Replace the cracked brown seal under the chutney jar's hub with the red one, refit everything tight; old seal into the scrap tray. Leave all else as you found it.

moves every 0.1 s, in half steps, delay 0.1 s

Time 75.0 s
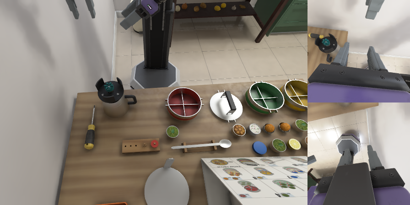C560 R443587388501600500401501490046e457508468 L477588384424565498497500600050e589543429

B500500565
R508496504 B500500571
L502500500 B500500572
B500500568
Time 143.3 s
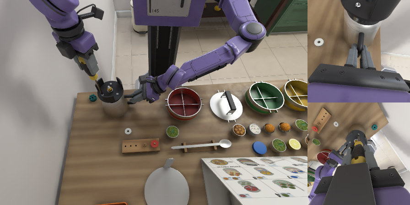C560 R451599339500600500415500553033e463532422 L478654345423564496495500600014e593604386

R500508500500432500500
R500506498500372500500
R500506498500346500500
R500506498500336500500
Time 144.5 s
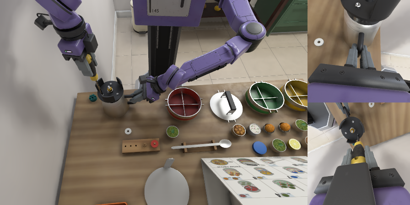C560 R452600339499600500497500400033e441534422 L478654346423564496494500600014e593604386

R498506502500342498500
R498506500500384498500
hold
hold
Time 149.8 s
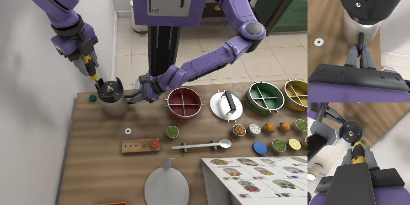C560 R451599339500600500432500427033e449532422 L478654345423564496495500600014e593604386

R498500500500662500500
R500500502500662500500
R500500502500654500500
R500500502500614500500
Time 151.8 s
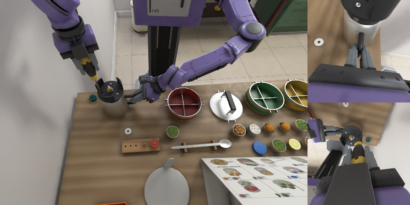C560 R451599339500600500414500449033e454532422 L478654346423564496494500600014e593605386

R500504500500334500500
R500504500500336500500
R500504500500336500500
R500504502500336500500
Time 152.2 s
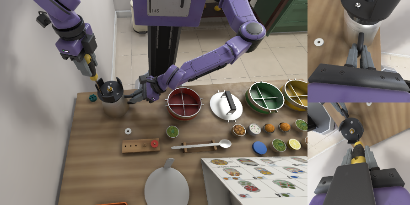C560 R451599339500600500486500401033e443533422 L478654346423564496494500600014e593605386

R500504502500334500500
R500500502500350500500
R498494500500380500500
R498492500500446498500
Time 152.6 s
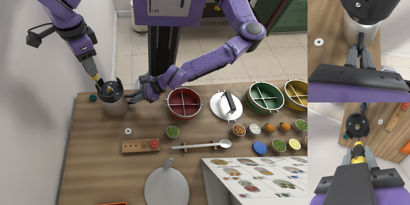C560 R451599340500600500567500425033e433537421 L478654346423564496494500600014e594605386

R498490500500530498500
R500494500500602500500
R502496500500642500500
R500498500500658500500
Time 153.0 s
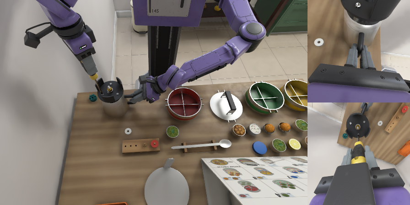C560 R451599340500600500555500417033e432538421 L478654345423564496495500600014e594605386

R500498498500660500500
R498498498500662500500
R498498498502662500500
R498500500502662500500
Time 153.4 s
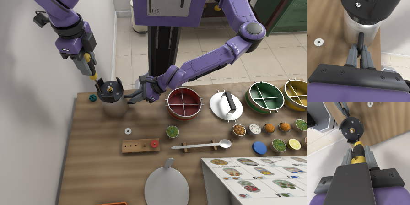C560 R451598339500600500471500404033e443533423 L478654345423564496494500600014e593605386

R498500500502662500500
R498498500500662500500
R498498500500662500500
R500498500500664500500
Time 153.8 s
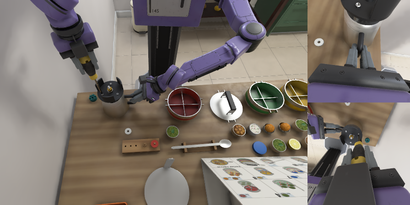C560 R451598339500600500407500463033e453532422 L478654345423564496495500600014e593604386

R500500502500664500500
R500504502500646500500
R498510502500616500500
R500512500500552500500
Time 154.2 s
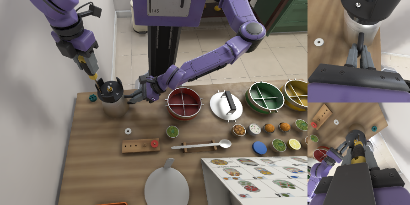C560 R451599340500600500412500547033e463532422 L478654345423564496494500600014e593604386

R500510500500468500500
R500506500500398500500
R500506500500356500500
R500506498500340500500
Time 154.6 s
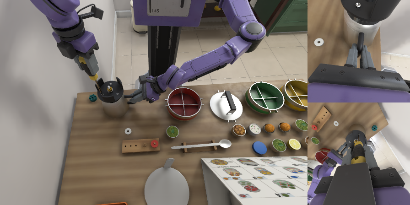C560 R451599340500600500406500534033e463532422 L478654345423564496494500600014e593604386

R500506498500336500500
R500506498500334500500
R500506500500334500500e438506500
R502506500500334500500
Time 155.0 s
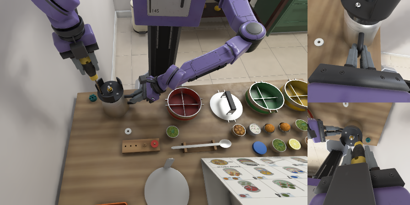C560 R451599339500600500414500449033e453532422 L478654346423564496494500600014e593605386

R502504500500334500500
R502504500500334500500
R500504500500334500500
R500504502500334500500
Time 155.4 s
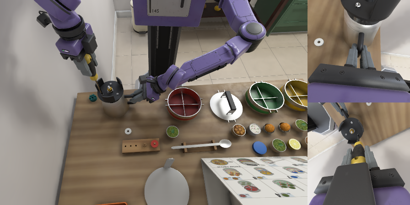C560 R451599339500600500486500401033e444533422 L478654346423564496494500600014e593605386

R498504502500334500500
R498504500500360500500
R498504500500408498500
hold
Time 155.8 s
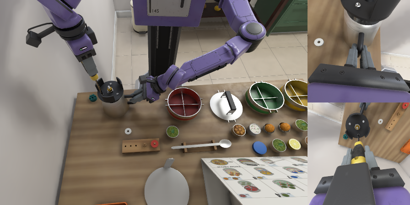C560 R451599340500600500564500424033e434537421 L478654346423564496494500600014e593605386

hold
R500504500500494500500
hold
R500504500500494500500
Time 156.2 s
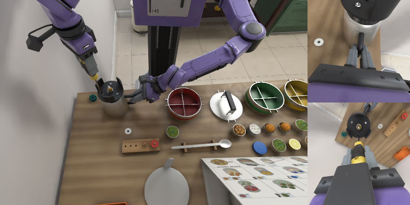C560 R451599340500600500573500431033e431538421 L478654346423564496494500600014e593605386

R500498500500480500500
R500492498500472500500
R500490498500514500500
R500492498500574500500
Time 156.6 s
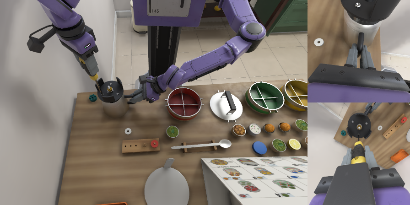C560 R451599340500600500579500438033e431539421 L478654346423564496495500600014e594605386

R500496500500628500500
R500498500500652500500
R500498500500660500500
R498498500500662500500
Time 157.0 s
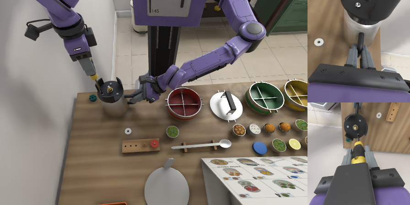C560 R451598339500600500526500403033e437536422 L478654345423564496495500600014e593605386

R498498500500662500500
R498498500500662500500
R498498500500662500500
R498498500500662500500
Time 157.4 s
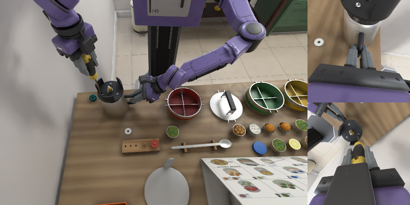C560 R451598339500600500441500419033e448532423 L478654345423564496495500600014e593605386

R498500500500662498500
R498500500500662498500
R498500500500662500500
R500500500502658500500
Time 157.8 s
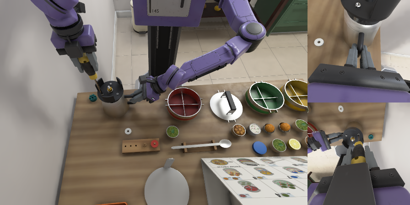C560 R451598339500600500400500496033e458532423 L478654345423564496495500600014e593605386

R500506500500632500500
R500510500500592500500
R500512502500510500500
R500508500500430500500
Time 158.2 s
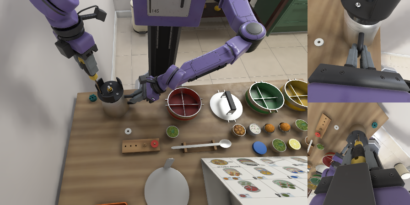C560 R451599339500600500420500560033e465533422 L478654345423564496494500600014e593604386

R500506500500372500500
R500506498500346500500
R500506498500338500500
R500506498500334500500
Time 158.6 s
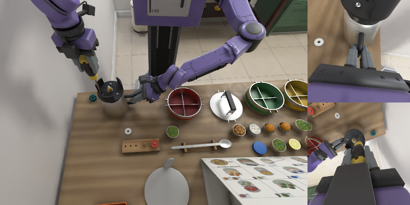C560 R451599339500600500400500503033e460532422 L478654346423564496494500600014e593605386

R502506500500334500500
R502506500500334500500e438506500
R502504500500334500500
R502504500500334500500
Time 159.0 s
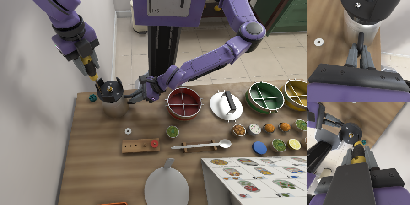C560 R451599339500600500435500424033e450532423 L478654346423564496494500600014e593605386

R500504500500334500500
R500504500500334500500
R500504500500334498500
R500504500500340500500
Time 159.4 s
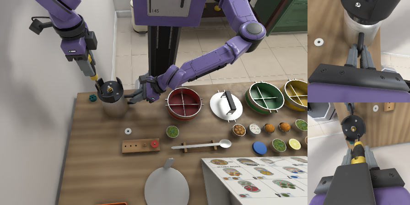C560 R451599339499600500520500402033e440534422 L478654346423564496494500600014e593605386

R500498500500364498500
R498492500500406498500
R498490500500486498500
R500492500500566498500
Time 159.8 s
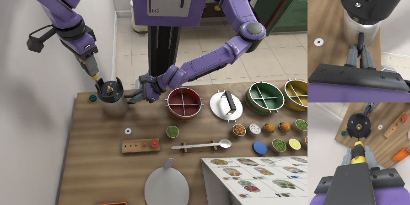C560 R451599339500600500578500437033e432538421 L478654346423564496495500600014e594605386

R502494500500626500500
R500498500500652500500
R500498498500660502500
R498498500500662500500
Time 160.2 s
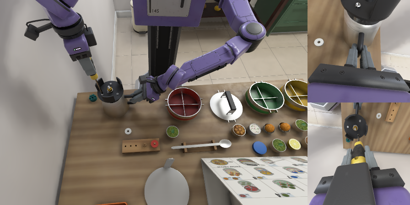C560 R451598339501600500526500403033e437536422 L478654345423564496495500600014e593605386

R498498500500662500500
R498498500500662500500
R498500500502662500500
R498498500502662500500
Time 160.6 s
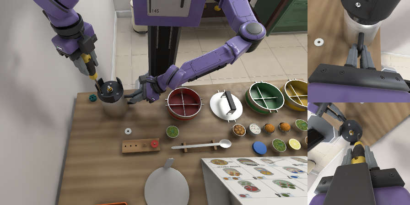C560 R451598339500600500441500419033e448532423 L478654345423564496495500600014e593605386

R498498500500662500500
R498498500500662500500
R498500500500662500500
R498500500500654500500
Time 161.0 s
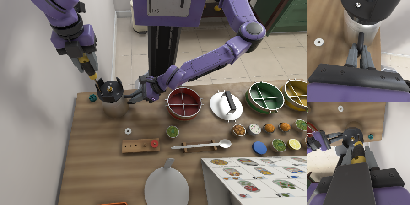C560 R451598339500600500400500496033e458532422 L478654345423564496495500600014e593604386

R500500500500614500500
hold
hold
hold
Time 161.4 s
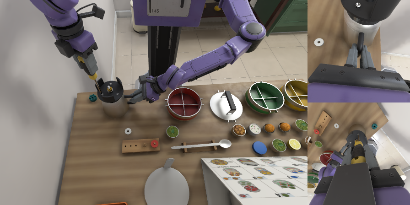C560 R451598339500600500415500553033e465532422 L478654345423564496495500600014e593604386

hold
hold
R500506502500520500500
R500512502500528500500
R500512502500486500500
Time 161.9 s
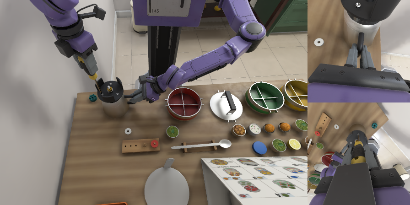C560 R451599339500600500418500558033e465532422 L478654345423564496495500600014e593604386

R500508500500424500500
R500506500500372500500
R500506498500346500500
R500506498502338500500e444498502
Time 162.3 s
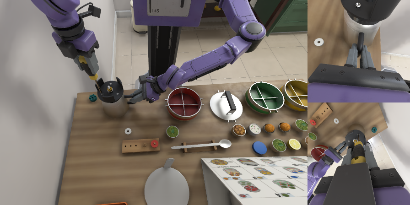C560 R451599340500600499403500524033e463532422 L478654346423564496494500600014e593604386

R500504498500336500500
R500504500500336500500
R500504500500334500500
R500504500500334500500
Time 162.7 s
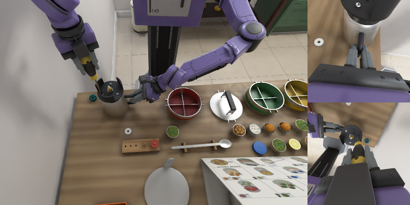C560 R451599339500600500420500440033e453532423 L478654346423564496494500600014e593604386

R500504500500334500500
R500504500500336500500
R500504502500336500500
R500504502500336500500
